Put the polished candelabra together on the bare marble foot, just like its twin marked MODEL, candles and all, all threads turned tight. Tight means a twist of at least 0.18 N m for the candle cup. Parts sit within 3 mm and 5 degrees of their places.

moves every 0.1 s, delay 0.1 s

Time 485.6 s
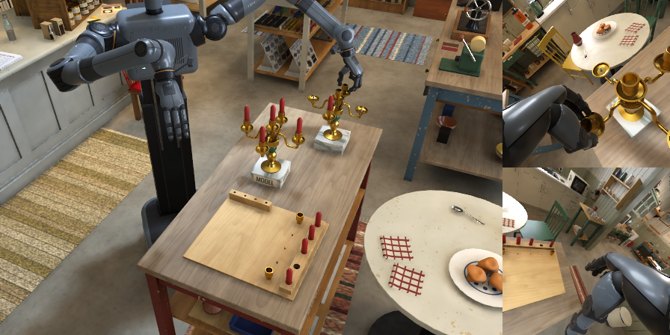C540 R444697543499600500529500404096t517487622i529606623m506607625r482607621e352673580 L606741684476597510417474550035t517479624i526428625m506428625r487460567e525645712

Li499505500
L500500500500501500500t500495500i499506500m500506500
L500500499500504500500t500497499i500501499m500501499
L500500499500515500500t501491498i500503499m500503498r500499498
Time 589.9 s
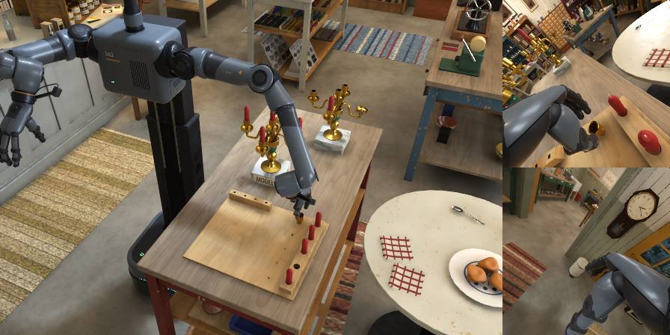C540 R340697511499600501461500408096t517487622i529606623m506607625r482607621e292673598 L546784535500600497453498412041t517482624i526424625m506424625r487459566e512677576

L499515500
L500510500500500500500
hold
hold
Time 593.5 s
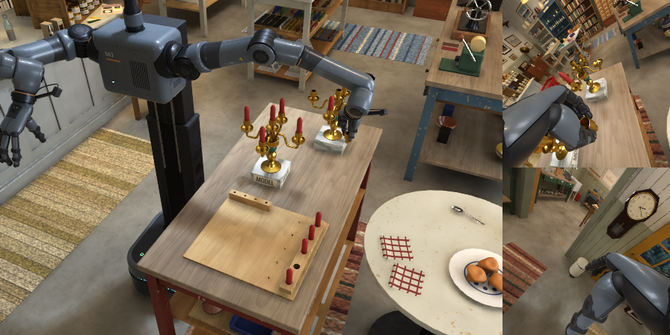C540 R340697511499600501461500408096t517487622i529606623m506607625r482607621e292673598 L591733582502600498505498400019t517472623i525438625m506437624r486458557e512653586

L504495505
hold
hold
B497500499
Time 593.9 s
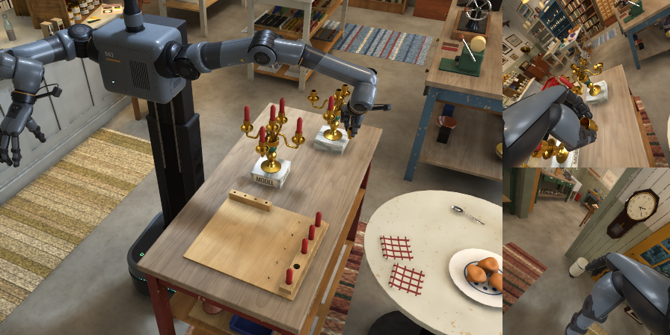C540 R340697511499600501461500408096t517487622i529606623m506607625r482607621e292673599 L593731584502600498505498400019t517472623i525438625m506437624r486458557e512654586

B490500498
B479500495
B467500491
B457501488
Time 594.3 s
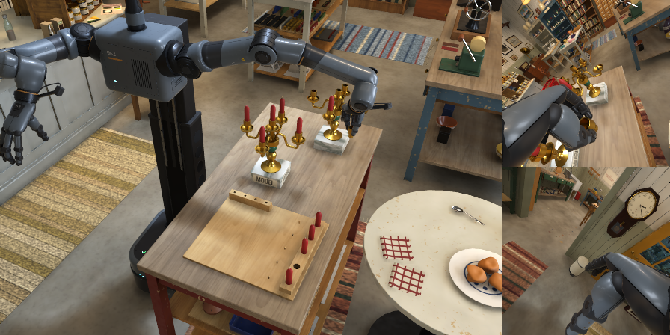C540 R341698516500600501461501408096t517487622i529606623m506607625r482607621e294673603 L594731587502600498504498400019t517472623i525438625m506437624r486458557e514654590

B448501486
B442501486
B438501486
B435501485
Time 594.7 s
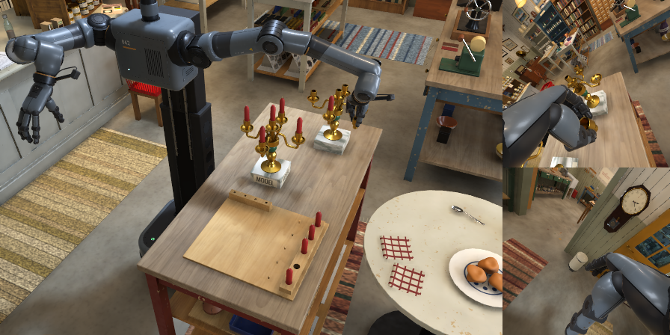C540 R345697541500600501457500410096t517487622i529606623m506607625r482607621e301673627 L601731602502600498500498400019t517472623i525438625m506437624r486458557e520654606

B435501485
B437501486
B441501487
L499500499 B446501489
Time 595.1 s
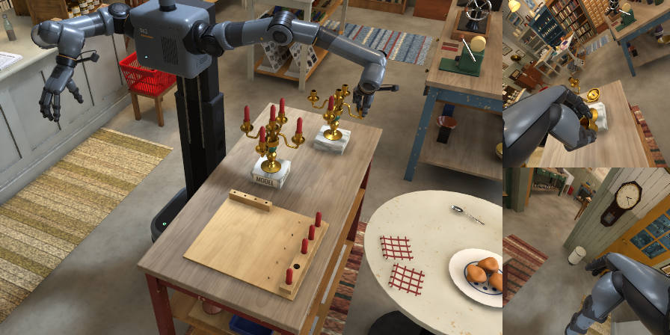C540 R351697570499600501453500412096t517487622i529606623m506607625r482607621e311673658 L611731619502600498495498400019t517472623i525438625m506437624r486458557e529654626

B455500492
B464500494
B474500495
B485500496
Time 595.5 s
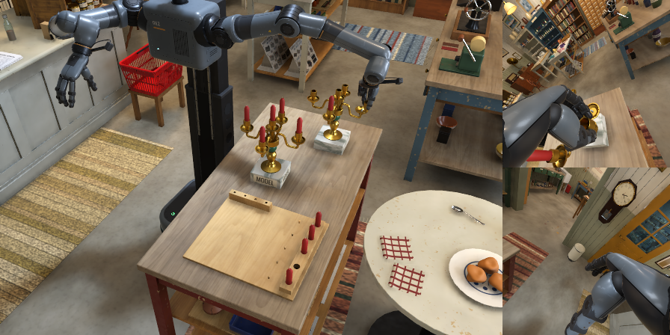C540 R357697589499600500450500413096t517487622i529606623m506607625r482607621e320673679 L617731630502600497493497400019t517472623i525438625m506437624r486458557e537654641

hold
hold
hold
hold
